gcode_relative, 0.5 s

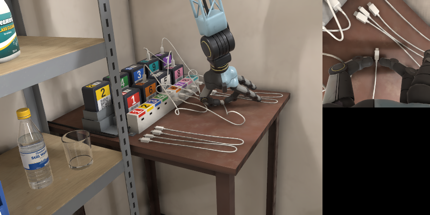R 530 -320 8, 9 -44 -89, -88 -45 13, 15, tips 0 -20 158, 30 125 157, 0 18 160, -30 125 157. Base. Camera 191 822 484, 43 -82 -37, -90 -43 -9

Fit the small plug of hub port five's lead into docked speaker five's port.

G91 G1 X-0.5 Y0.5 Z-1.8 A0.0 B0.0 C0.0 S11.5
M100 (thumb) 0.0 3.7 0.3
M100 (middle) 0.0 -3.1 0.1
